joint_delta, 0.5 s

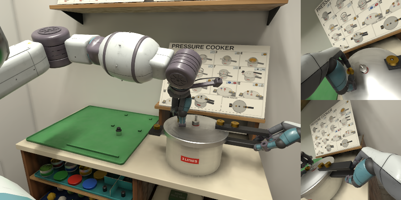R joints 98 61 -53 81 126 -59 8, 829 -327 108, -20 80 -57, 97 25 1, 11, tips 25 36 154, 24 79 154, 9 55 78. L joints 145 16 -99 100 72 -101 115, 758 -68 144, 3 3 -100, -82 -57 -4, 15, tips 25 -33 133, 26 -83 135, 9 -54 93. Torso joints 288. Base. Camera 137 -352 455, 79 52 -32, 56 -83 1

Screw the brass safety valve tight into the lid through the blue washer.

R500500499500499500502489t506530489i505472490m500500500 L511472482469539466569501t500500500i500500500m500500500 B500500500
